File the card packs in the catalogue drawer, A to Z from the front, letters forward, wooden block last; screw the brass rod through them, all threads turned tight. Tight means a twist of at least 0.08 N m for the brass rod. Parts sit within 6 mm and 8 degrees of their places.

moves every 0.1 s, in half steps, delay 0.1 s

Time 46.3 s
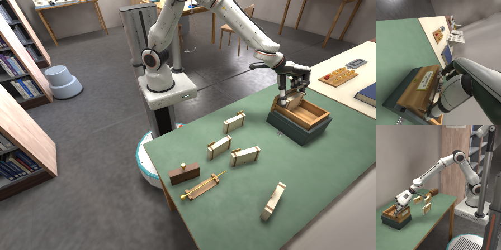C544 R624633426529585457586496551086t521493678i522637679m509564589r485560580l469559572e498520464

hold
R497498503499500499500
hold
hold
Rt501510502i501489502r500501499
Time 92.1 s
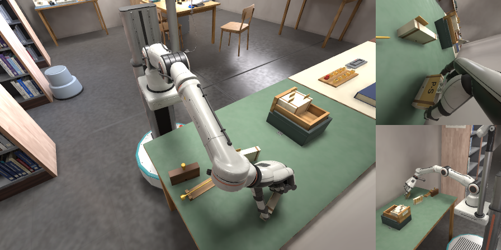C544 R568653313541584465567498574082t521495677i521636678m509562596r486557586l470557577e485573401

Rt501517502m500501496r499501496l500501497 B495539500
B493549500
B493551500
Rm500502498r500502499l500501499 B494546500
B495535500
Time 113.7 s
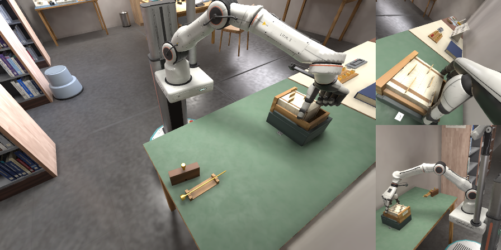C544 R636634404500600498586501552099t521484675i521646677m509562605r486557592l470556584e534543449

Ri500499500
hold
hold
hold
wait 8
R497480500
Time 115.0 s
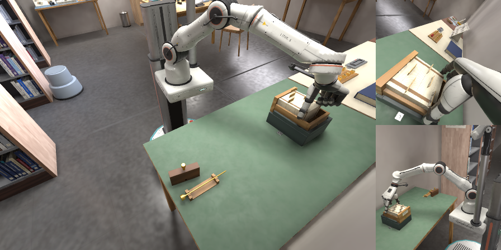C544 R636634404500600498586501552100t521484675i521648676m509562605r486557594l470556584e534543449

R497460500
R497438500
R493432502
R480428495
R460438487499502499500
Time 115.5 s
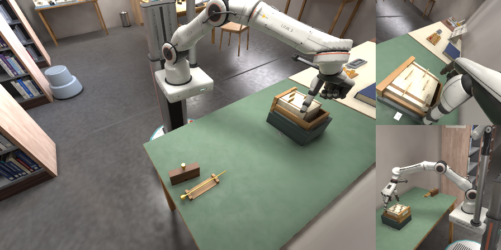C544 R636622404501600498586501552100t521484675i521648676m509562605r486557594l470556584e532540451

R432462473494502497500
R411492466493504496500
R400510461493504496500
R397514461493504496500
R397514461491504497500
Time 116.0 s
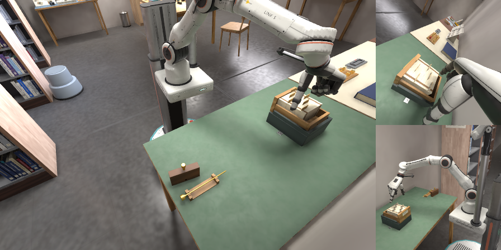C544 R617615396504600492587500549100t521484675i521648676m509562605r486557594l470556584e519528454

R398514463491504497500
R398514463491504497500
R400514461491504497500
R400514461493504499500
R401514463493504499500
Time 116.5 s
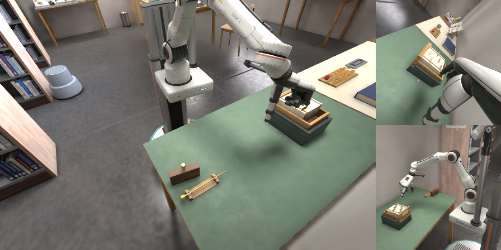C544 R590620385508598484589500545100t521484675i521648676m509562605r486557594l470556584e505520457

R398516463491504497500
R398516463491504497500
R398514460491504497500
R402514461493504496500
R400516461491504497500
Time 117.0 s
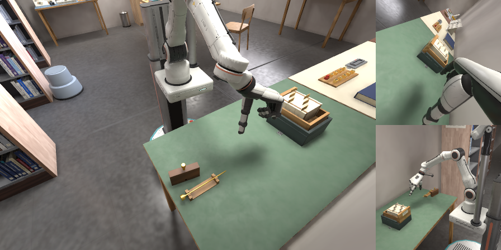C544 R563624374511596476591499542100t521484675i521648676m509562605r486557594l470556584e494517458

R398516463491504497500
R401514463493504499500
R398516460491504497500
R400516461491504497500
R402516464491504497500
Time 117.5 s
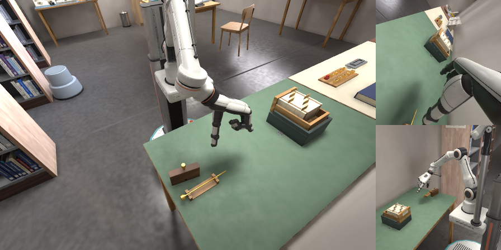C544 R533629362515593468592498539100t521484675i521648676m509562605r486557594l470556584e483517454

R400516461491506497500
R401516463491506497500
R400516461491506497500
R402516461493504499500
R412516465493504499500
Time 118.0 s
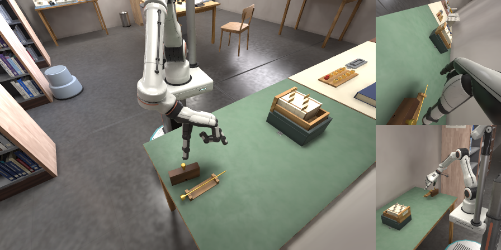C544 R508633352518590461594497535100t521484675i521648676m509562605r486557594l470556584e475520449

R424516470493504499500
R447520481
R477526492497502500500
R496522499
R500514503
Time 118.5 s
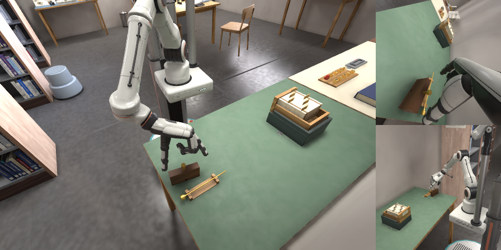C544 R491639345519588457594496533100t521484675i521648676m509562605r486557594l470556584e467526442

R500504503
hold
hold
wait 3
R502498504
hold
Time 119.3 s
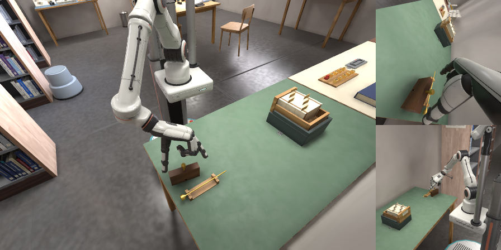C544 R491641344518588456594497533100t521484675i521648676m509562605r486557594l470556584e467526442

hold
hold
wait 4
R494510500
R490522499
R486536498
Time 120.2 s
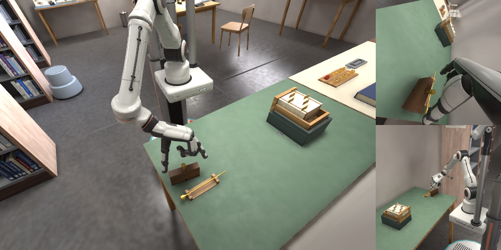C544 R491643344518588456594497533100t521484675i521648676m509562605r486557594l470556584e467527441

R489542498
R493542502
R499534501t500507502i500490502
R500524503t500509501i500488502
R500512503t500508501i500490501
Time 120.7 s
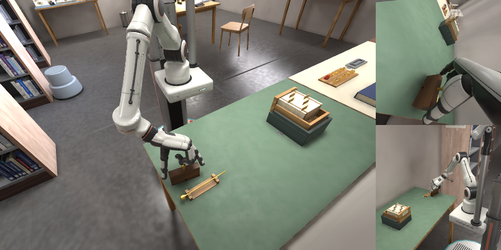C544 R489653344518588456594497533093t521488676i521642677m509562604r486557594l470556584e465532436

R499510504t500505500i500494500
Rt500505500i500499500
R499508501t500504501i500494501
Rt501510502i501487502m500500499r500500497l500500497
Rt501516503i501480503m500500496r500500496l501500496
Rt501517502m500500496r500500496
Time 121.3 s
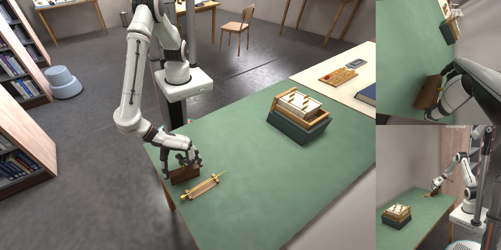C544 R489654344518588456594497533084t521495677i521636677m509563602r486557592l470556583e465532436

Rt501517502i501480502m500500496r500500496l501501496
Rm500500496r500500496
Rm500500496r500501496l501501497
Rm500500496r500501496l500501497
R499502501m500500496r500501496l500501497
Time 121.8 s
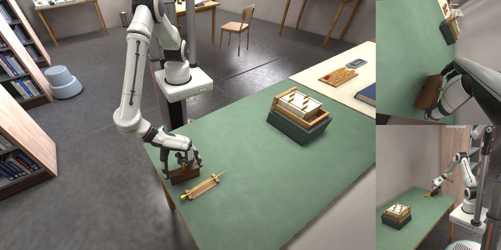C544 R489654344518588456594497533083t520495677i521636678m509563595r486557586l470557577e465532436

R499488501t502517502m500500496r499501496l500501497
R501468501
R509444505m500501497r499502498l500501498
R522428512
R550438522500498500500
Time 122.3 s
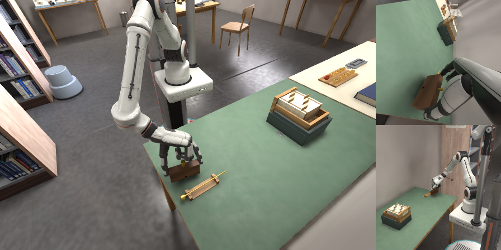C544 R490646344518588456594497533083t522495677i521636678m509563589r486559581l469559573e466529438

R580456531500496500500t499517502r500502498l500501499
R596468538500496500500
R596468538500496500500
R595468539500496500500
R596468540501496499500
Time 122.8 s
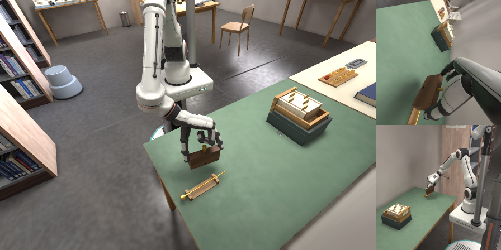C544 R512635352518588456594498535084t522495677i521636678m509564589r486561579l469560572e475520449

R596470540500494497500
R596470538
R593470538500496497500
R595468539501496499500
R593470538501494499500
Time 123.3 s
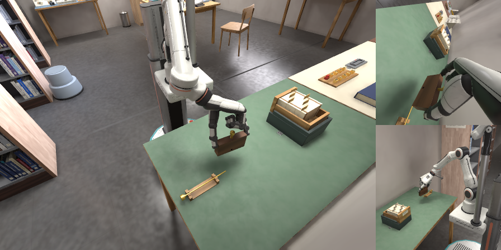C544 R539628363520588457592498538084t522495677i521636678m509564589r486561579l469560572e484515458

R593470538500494497500
R595468536
R593470538500496497500
R595468539500494497500
R595468539
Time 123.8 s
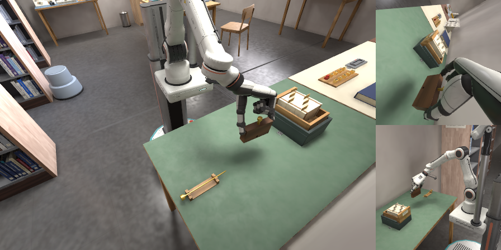C544 R566620372521588458591498542084t522495677i521636678m509564589r486561579l469560572e490513465

R592470536499496499500
R593470535499494499500
R596468538
R593470538500496497500
R592470536
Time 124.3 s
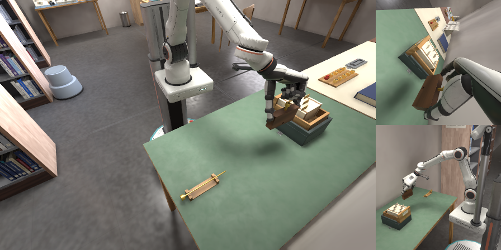C544 R593613382522588459589499545084t522495677i521636678m509564589r486561579l469560572e497513468

R593468538500496497500
R593468538500494497500
R592468536
R595468536500496497500
R595470539500496497500
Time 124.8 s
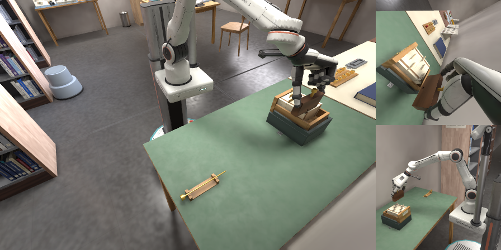C544 R619605392523589460588498548084t522495677i521636678m509564589r486561579l469560572e506515468

R592478536500496497500
R580488531500496497500
R552514521
R520536511498498496500
R501536501
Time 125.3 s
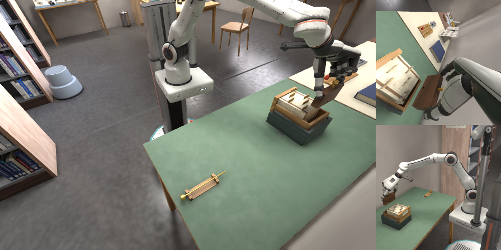C544 R640606400525589461586498550083t522495677i521636678m509564589r486561579l469560572e518522466

R496520499
hold
hold
R497496500
hold
hold
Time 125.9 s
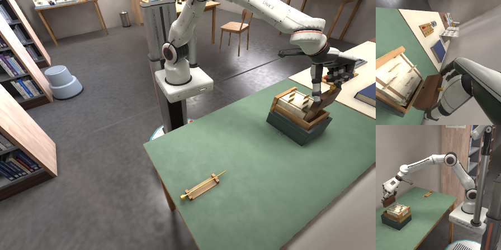C544 R640609400526588460586497551084t522495677i521636678m509564589r486561579l469560572e519522465

hold
hold
R494496500
hold
Rt498517502i501481502
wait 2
R499508501501500499500
